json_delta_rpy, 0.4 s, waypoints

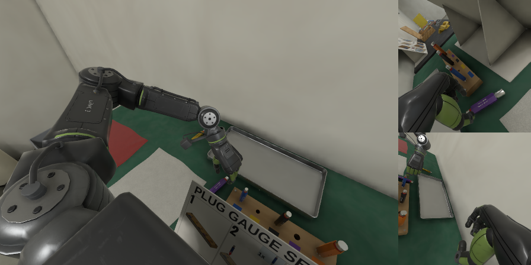R 433 -341 304, 11 13 -98, 63 76 18, 17, tips 17 24 106, 17 69 107, 6 43 74, -10 40 66, -22 39 59. L 362 148 69, 0 -1 -100, 20 98 -1, 22, tips 15 -21 124, 15 -73 125, 6 -44 74, -10 -40 66, -22 -39 60. Base. Camera 87 47 586, 55 41 -73, 60 -80 0

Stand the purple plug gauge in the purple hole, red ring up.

{"right": {"position": {"x": -0.2, "y": -0.1, "z": 0.6}, "rotation": {"roll": 0.0, "pitch": -0.1, "yaw": 0.0}, "index": {"index_x": -0.1, "index_y": 0.9, "index_z": -0.5}, "middle": {"middle_x": 0.0, "middle_y": 0.0, "middle_z": 0.1}, "ring": {"ring_x": 0.0, "ring_y": -0.1, "ring_z": 0.0}, "little": {"little_x": -0.2, "little_y": 0.0, "little_z": -0.5}}, "left": {"position": {"x": 4.7, "y": 0.7, "z": -57.4}, "rotation": {"roll": 0.3, "pitch": 0.4, "yaw": 0.3}, "thumb": {"thumb_x": -0.4, "thumb_y": 0.3, "thumb_z": -0.2}, "index": {"index_x": -0.4, "index_y": -0.1, "index_z": -0.2}, "middle": {"middle_x": -0.1, "middle_y": 0.0, "middle_z": 0.7}, "ring": {"ring_x": -0.1, "ring_y": -0.3, "ring_z": 0.1}, "little": {"little_x": 0.2, "little_y": -0.1, "little_z": 0.0}}, "base": {"forward": -0.1, "left": -0.1, "turn_left": 0.0}}
